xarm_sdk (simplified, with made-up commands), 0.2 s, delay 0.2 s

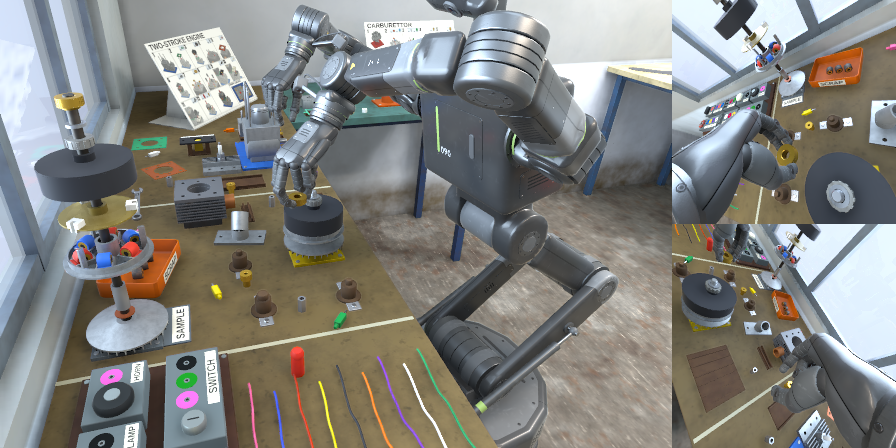R 394 -282 204, 0 0 -100, 91 42 0, 11, tips 15 28 124, 15 65 125, 6 43 74, -10 40 66, -21 39 59. L 494 28 164, 0 0 -100, -95 -31 1, 25, tips 15 -26 124, 24 -65 125, 6 -66 125, -10 -42 56, -22 -42 51. Base. Camera 779 758 555, -39 -78 -50, -90 44 1
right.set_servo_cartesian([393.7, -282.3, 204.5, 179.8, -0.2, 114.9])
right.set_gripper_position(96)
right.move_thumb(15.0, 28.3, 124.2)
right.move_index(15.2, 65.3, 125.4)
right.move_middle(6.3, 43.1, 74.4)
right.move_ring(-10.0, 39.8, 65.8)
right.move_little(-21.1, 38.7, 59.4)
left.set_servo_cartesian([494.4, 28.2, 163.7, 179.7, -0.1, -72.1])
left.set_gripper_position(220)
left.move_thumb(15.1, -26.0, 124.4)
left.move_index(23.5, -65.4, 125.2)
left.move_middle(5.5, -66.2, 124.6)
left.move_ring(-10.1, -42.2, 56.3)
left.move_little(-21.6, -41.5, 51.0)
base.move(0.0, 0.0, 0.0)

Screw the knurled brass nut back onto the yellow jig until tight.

right.set_servo_cartesian([393.7, -282.1, 204.9, 179.8, -0.2, 114.9])
right.set_gripper_position(99)
right.move_thumb(15.0, 28.1, 124.2)
right.move_index(15.0, 65.0, 125.3)
right.move_middle(6.2, 43.1, 74.5)
right.move_ring(-10.1, 39.9, 65.9)
right.move_little(-20.7, 38.7, 59.3)
left.set_servo_cartesian([466.4, 0.9, 172.1, 179.9, 0.1, -30.7])
left.set_gripper_position(89)
left.move_thumb(16.2, -39.9, 121.2)
left.move_index(22.6, -58.8, 123.3)
left.move_middle(5.5, -59.7, 122.1)
left.move_ring(-10.6, -41.8, 56.8)
left.move_little(-21.2, -41.5, 51.0)
